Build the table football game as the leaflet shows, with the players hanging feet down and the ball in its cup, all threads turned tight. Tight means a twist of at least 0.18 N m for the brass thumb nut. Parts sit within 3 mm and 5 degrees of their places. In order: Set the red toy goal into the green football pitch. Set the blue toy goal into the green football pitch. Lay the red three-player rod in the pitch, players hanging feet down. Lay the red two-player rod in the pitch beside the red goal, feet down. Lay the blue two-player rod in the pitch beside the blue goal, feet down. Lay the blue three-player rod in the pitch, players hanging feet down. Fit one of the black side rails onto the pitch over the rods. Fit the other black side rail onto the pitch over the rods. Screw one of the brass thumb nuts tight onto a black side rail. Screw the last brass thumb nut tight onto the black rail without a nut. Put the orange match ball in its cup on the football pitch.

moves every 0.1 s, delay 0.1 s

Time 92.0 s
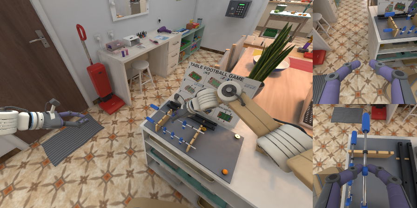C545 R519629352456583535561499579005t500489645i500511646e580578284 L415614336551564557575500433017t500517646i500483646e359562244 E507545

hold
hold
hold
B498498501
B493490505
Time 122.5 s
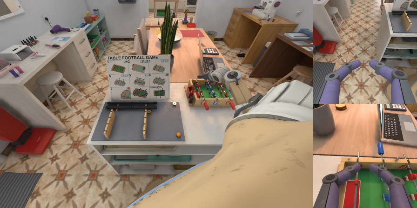C549 R579632427499564577600500501017t500483646i500517647e584592316 L362613241493564576600500510017t500517646i500483646e391561138 E460548

B517520500
hold
hold
hold
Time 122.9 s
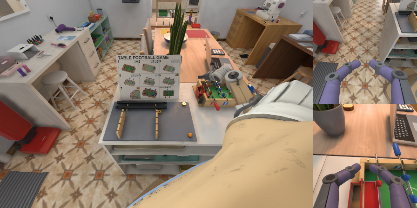C549 R581632427500564577600500501017t500483646i500517647e586592316 L363613241493564576600500509017t500517646i500483646e393561138 E460548

hold
hold
R499488499
R501477498
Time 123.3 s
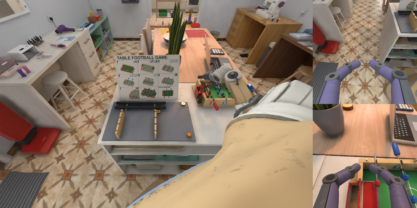C549 R580633427499564577600500501017t500483646i500517647e584592316 L362613241493564576600500509017t500517646i500483646e391561138 E460548

R498465497500498500500
R491461495499496500500t500497500i500503500
R476471489498490500500
R464488484497484500500e497499504
